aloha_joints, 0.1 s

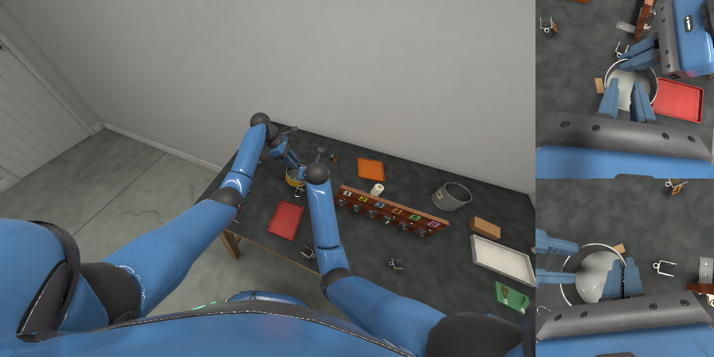R joints -16 15 108 -12 -85 -165, 622 -105 117, 63 -3 -77, -3 -100 1, 7. L joints -11 46 62 43 -104 101, 638 -41 157, -13 -65 -75, -98 20 0, 22. Torso joints 677. Base. Camera 104 8 745, 60 7 -80, 12 -99 0
[-0.188, 0.796, 1.085, 0.751, -1.812, 1.768, 0.23, -0.284, 0.261, 1.878, -0.205, -1.478, -2.878, 0.08, 0.677, 0.000, 0.000, 0.000]

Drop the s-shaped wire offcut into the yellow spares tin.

[-0.156, 0.763, 1.201, 0.758, -1.843, 1.860, 0.28, -0.284, 0.260, 1.880, -0.206, -1.480, -2.878, 0.00, 0.677, 0.000, 0.000, 0.000]
